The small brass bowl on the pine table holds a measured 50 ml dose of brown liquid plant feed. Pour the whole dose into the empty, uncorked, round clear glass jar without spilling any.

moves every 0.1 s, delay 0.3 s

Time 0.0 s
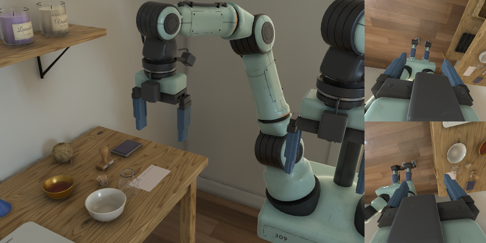C526 R490593419500600500413500549094e544551468 L556583365500600500413500549094e618558391

hold
R497502502
R492505504500500500492
R481511509501501501500
R469517515502502502491
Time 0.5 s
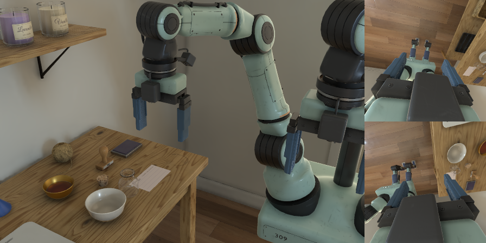C526 R490593419500600500413500549094e544551468 L556583365500600500413500549094e618558391

R458523521502503503500
R451528524503504504490
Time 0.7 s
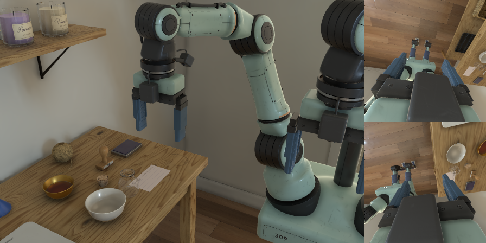C526 R488594420500600500413500549086e543552468 L556583365500600500413500549094e618558391

R447531526503505505500
R446532526504506505489
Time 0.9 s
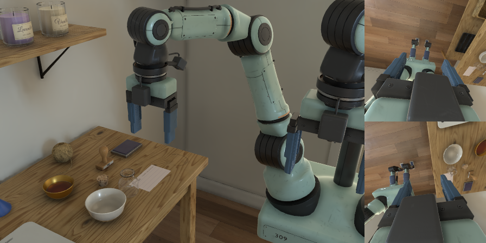C526 R482598423498600502414498550077e541552467 L556583365500600500413500549094e618558391

R446532527504506506500
R447533526504506506489
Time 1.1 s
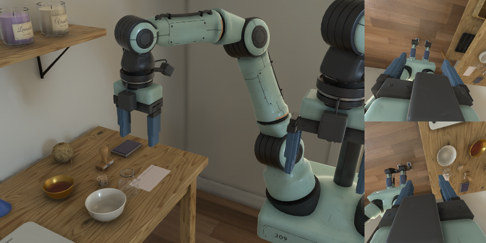C526 R470604428495600504416494553056e538553465 L556583365500600500413500549094e618558391

R448534527504506506500
R449536526504506506491
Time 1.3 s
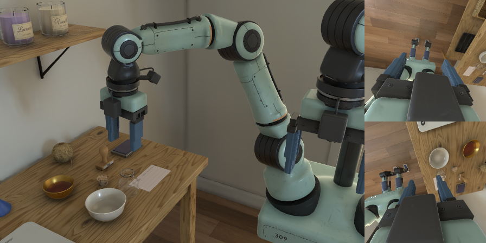C526 R464608432494600506417491555056e534555463 L556583365500600500413500549094e618558391

R449537526504506506500
R450538526504506507494
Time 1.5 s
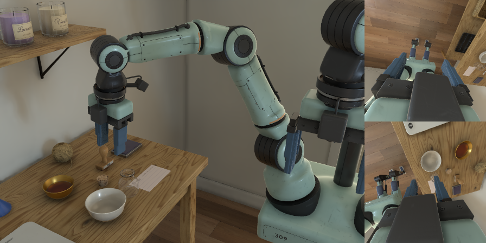C526 R452615438490599509420486559036e529558461 L556583365500600500413500549094e618558391

R452540526504506507500
R454542525504506506500
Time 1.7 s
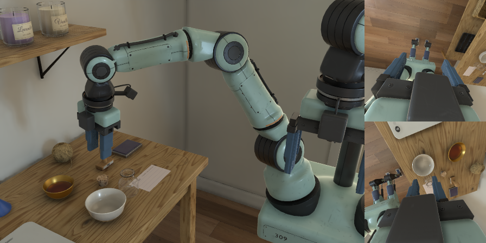C526 R444622442487598512423482561030e524561459 L556583365500600500413500549094e618558391

R456544524504505505500
R459546522503505505500
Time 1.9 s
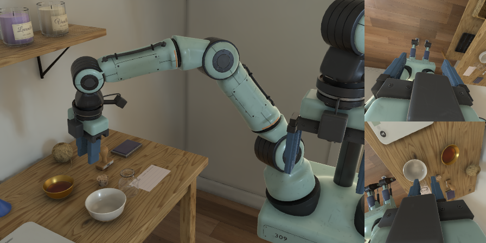C526 R438627445485598514425479563030e519564457 L556583365500600500413500549094e618558391

R466544519503503504500
R474541515502503503500
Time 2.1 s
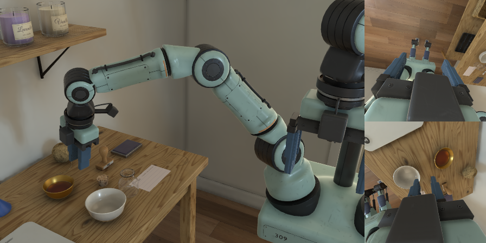C526 R430634450482597517428476565030e513569455 L556583365500600500413500549094e618558391

R483532511
R490523506
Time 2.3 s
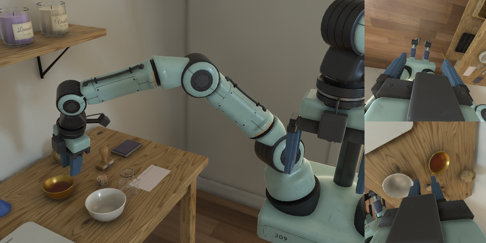C526 R424642453481596519430473566030e508575454 L556583365500600500413500549094e618558391

R495514504500500501500
hold
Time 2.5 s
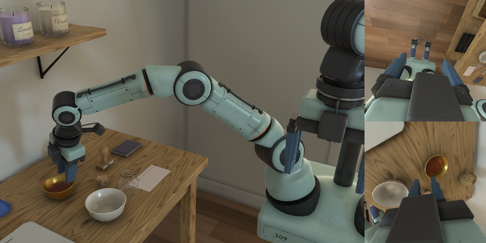C526 R420648456480596521431471567030e505579454 L556583365500600500413500549094e618558391

hold
hold
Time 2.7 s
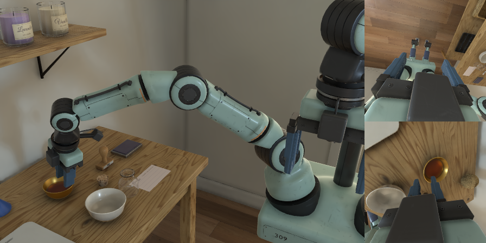C526 R419651457480596521431471567030e504580454 L556583365500600500413500549094e618558391

hold
R500503500
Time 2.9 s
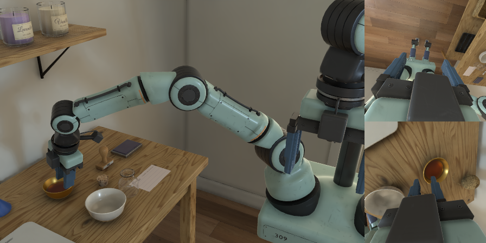C526 R419652457479596521431471567030e504580454 L556583365500600500413500549094e618558391

R500506500
R500513501
R499517503
R498520504
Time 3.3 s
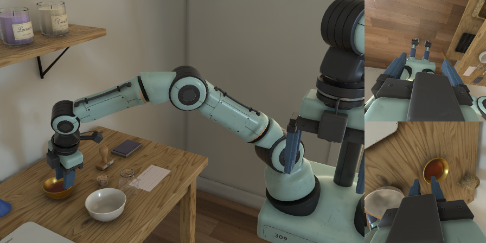C526 R419653457479596521431471567030e504580454 L556583365500600500413500549094e618558391

R496520504
R497517504
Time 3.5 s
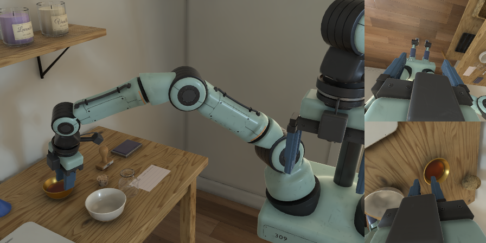C526 R419655457479596521431471567030e503581454 L556583365500600500413500549094e618558391

R497514503
R498510502
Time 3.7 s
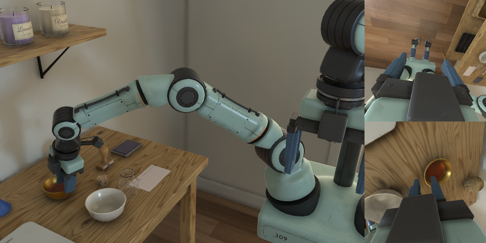C526 R418659458479596521431471567030e502582454 L556583365500600500413500549094e618558391

R498506501
R499503500
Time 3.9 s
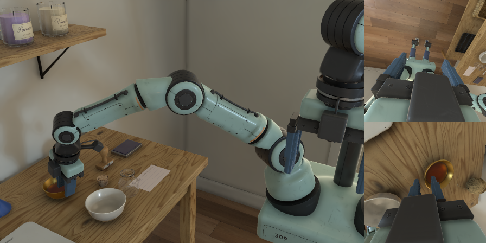C526 R418661458479596521431471567030e501584454 L556583365500600500413500549094e618558391

hold
hold
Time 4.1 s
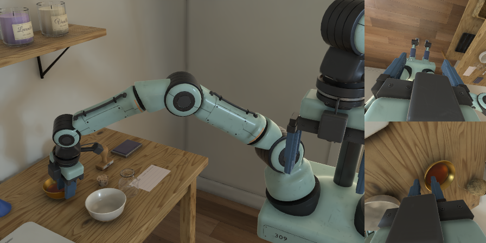C526 R417663459479596521431471567030e501584454 L556583365500600500413500549094e618558391

R500500500500500500470
hold
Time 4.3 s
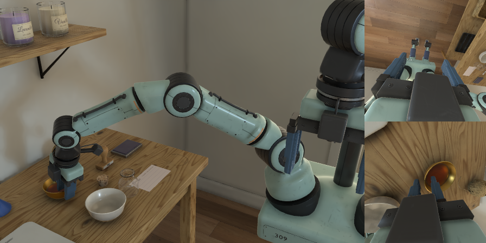C526 R417663459479596520431471567030e501585454 L556583365500600500413500549094e618558391

hold
hold
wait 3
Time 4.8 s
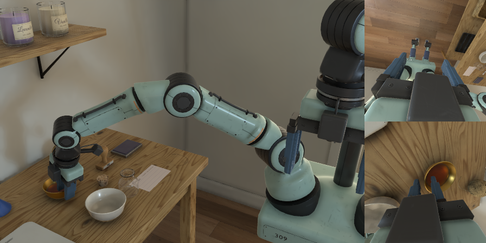C526 R417663459479596520431471567030e501585454 L556583365500600500413500549094e618558391

hold
R500499500
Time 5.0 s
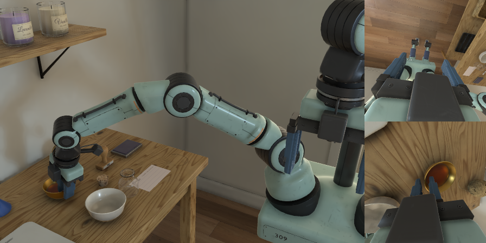C526 R417663459479596521431471567005e501585454 L556583365500600500413500549094e618558391

R500498500
R501493500
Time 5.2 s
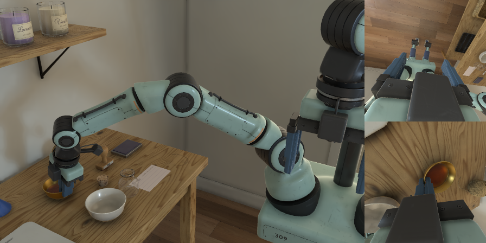C526 R417663459479596521431471567005e501585454 L556583365500600500413500549094e618558391

R501487500
R503479498
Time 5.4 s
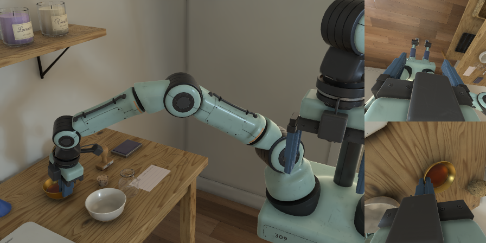C526 R417663459479596520431471567005e501585454 L556583365500600500413500549094e618558391

R506472496500502501500
R514468492500505500500
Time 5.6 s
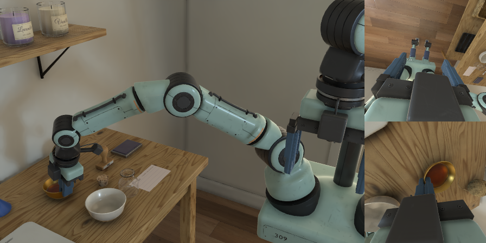C526 R417662459479596520431471567005e501584454 L556583365500600500413500549094e618558391

R523467487500508500500
R532470481500512500500
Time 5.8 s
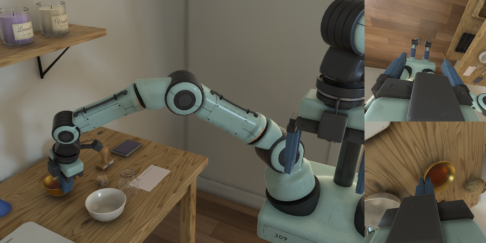C526 R418657458479596520432471567005e502582454 L556583365500600500413500549094e618558391

R538475477500515500500
R542482474500517500500
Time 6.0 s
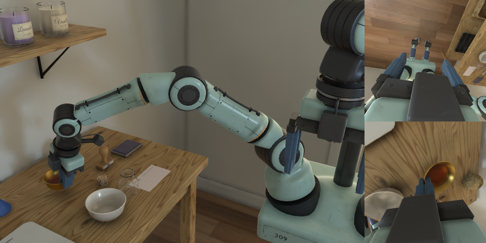C526 R421652456480596521434471570005e505578454 L556583365500600500413500549094e618558391

R544488474501518500500
R545492473501519500500
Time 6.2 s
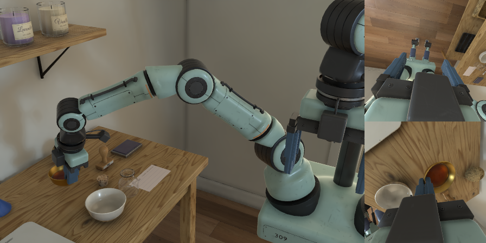C526 R427647452481596522440471575005e510573453 L556583365500600500413500549094e618558391

R546494473500519500500
R544496475500517499500
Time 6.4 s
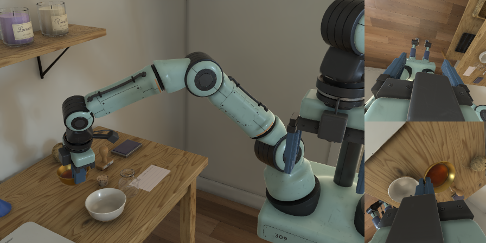C526 R435645448484596525449471581005e514569452 L556583365500600500413500549094e618558391

R540498478500514499500
R534499481500511499500
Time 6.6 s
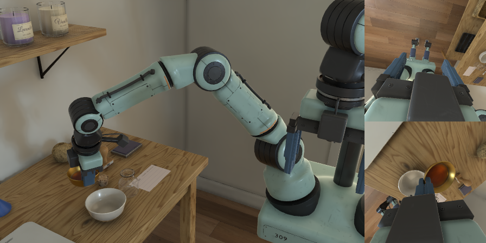C526 R443644443487595527458470586005e518566452 L556583365500600500413500549094e618558391

R527499485500508500500
R521500488500506500500
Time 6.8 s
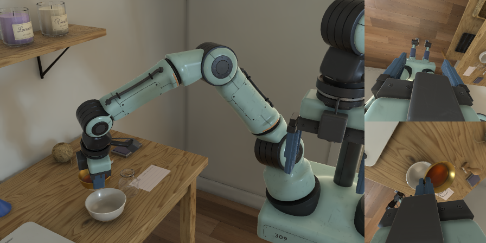C526 R451643439490596528468470590005e521564453 L556583365500600500413500549094e618558391

R514500492
R508500496
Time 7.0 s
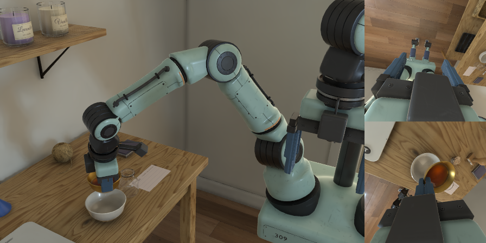C526 R456643436491596528472471591005e523562453 L556583365500600500413500549094e618558391

hold
hold
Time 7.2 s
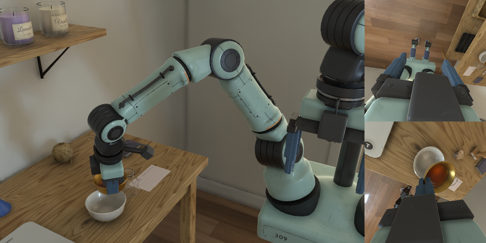C526 R458643435492596528474471592005e524561454 L556583365500600500413500549094e618558391

hold
hold
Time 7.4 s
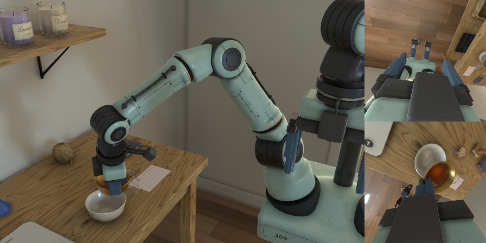C526 R459643434492596528474471592005e524561454 L556583365500600500413500549094e618558391

hold
hold
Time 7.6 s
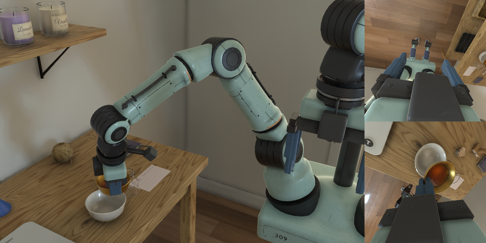C526 R459643434492596528474471592005e524561454 L556583365500600500413500549094e618558391

hold
hold
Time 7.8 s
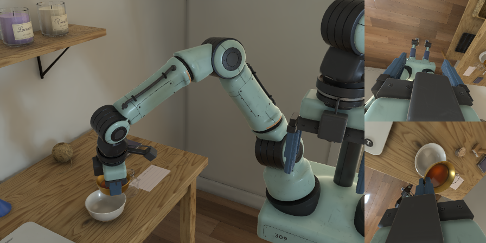C526 R459643434492596528474471592005e524561454 L556583365500600500413500549094e618558391

hold
hold
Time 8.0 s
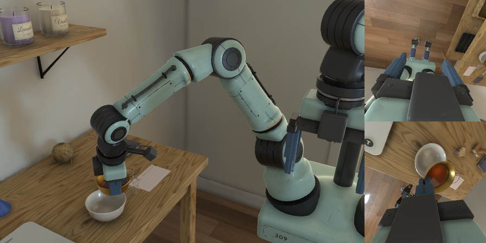C526 R459643434492596528474471592005e524561454 L556583365500600500413500549094e618558391

hold
R501499502499500500500
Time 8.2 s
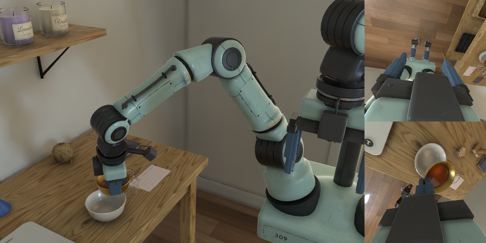C526 R459643434492596528474471592005e524561454 L556583365500600500413500549094e618558391

R502498505498500501500
R503497510496500501500
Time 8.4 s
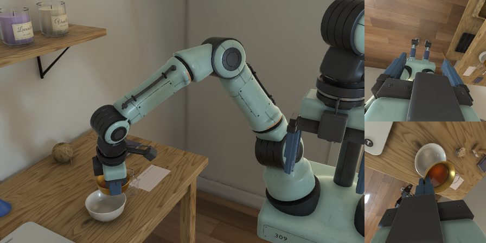C526 R459643434492596528474471592005e524561454 L556583365500600500413500549094e618558391

R504496515494500502500
R505495520491500502500
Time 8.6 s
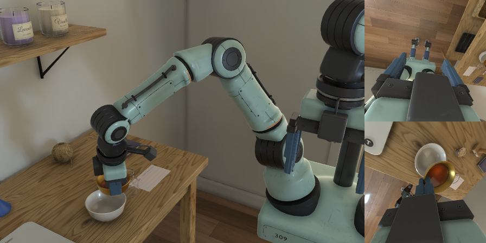C526 R459643435492596527474472592005e525561455 L556583365500600500413500549094e618558391

R505494523489500503500
R506493524488500503500
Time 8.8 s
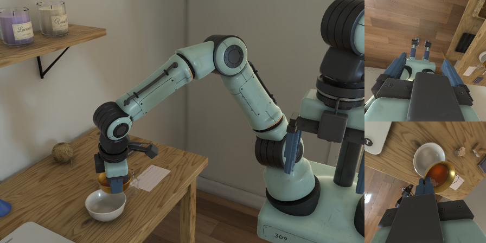C526 R460642437491597524474474593005e526559457 L556583365500600500413500549094e618558391

R506493524488500503500
R506494522488500503500
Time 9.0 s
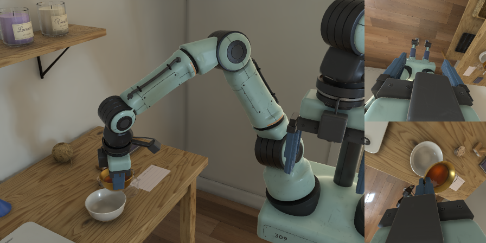C526 R461641442489598516474481595005e530557461 L556583365500600500413500549094e618558391

R505494520488501503500
R504495515489501503500
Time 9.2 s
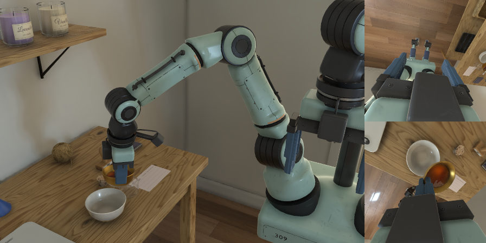C526 R462640446487599509475488596005e533555465 L556583365500600500413500549094e618558391

R502495511489500503500
R501495506489500503500
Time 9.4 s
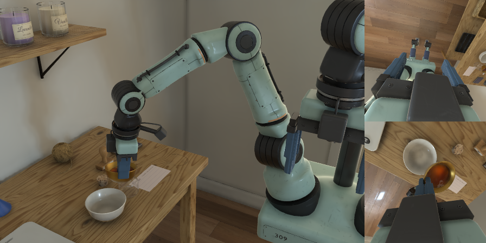C526 R462640448486599504475493597005e537554469 L556583365500600500413500549094e618558391

R500494504488500503500
R500494501489500503500
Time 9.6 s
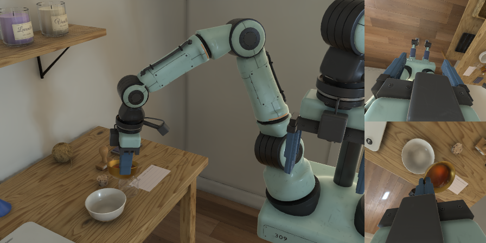C526 R463639451484599497475499597005e539553471 L556583365500600500413500549094e618558391

R500495500491500502500
R500497497493500502500
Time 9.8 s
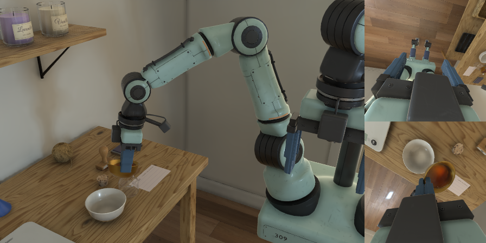C526 R463638452482598488475507597005e541553473 L556583365500600500413500549094e618558391

R499498497495500501500
R499499497496500501500e502499499
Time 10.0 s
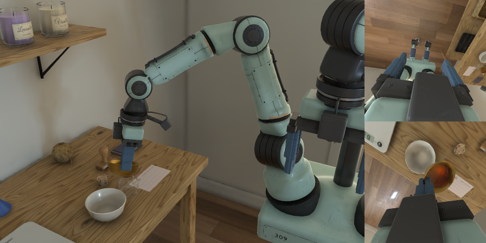C526 R463637451480597483475512596005e543552475 L556583365500600500413500549094e618558391

R499498498497500501500
R500499499497500501500
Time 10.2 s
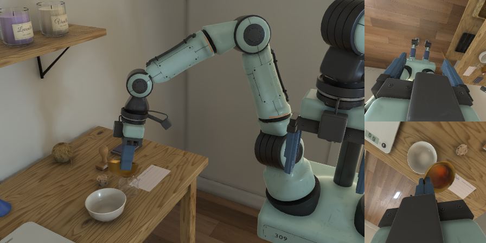C526 R463637451480596481475514596005e543552475 L556583365500600500413500549094e618558391

R500498499497500501500
R500498500496500501500
